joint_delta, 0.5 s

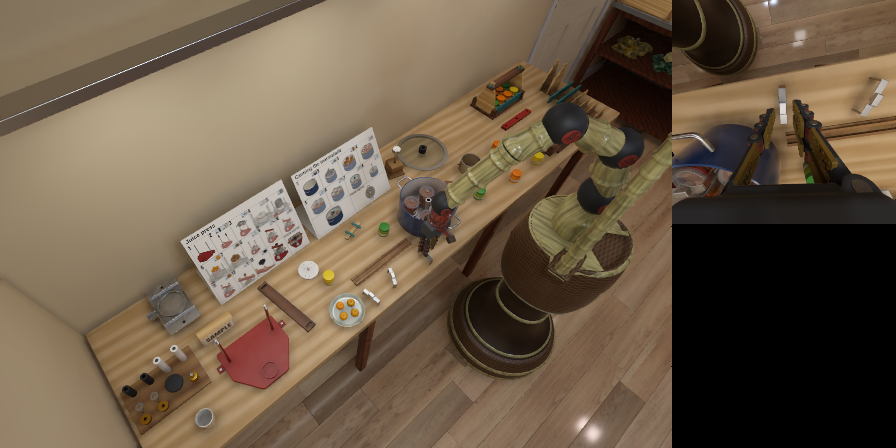R joints -49 14 40 94 0 31 60, 373 391 82, 0 0 -100, 20 98 0, 29. Torso joints 246. Base. Camera 13 1230 1435, 41 -40 -82, -69 -72 0

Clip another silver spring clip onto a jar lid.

R502522512491501475497499 B500500500
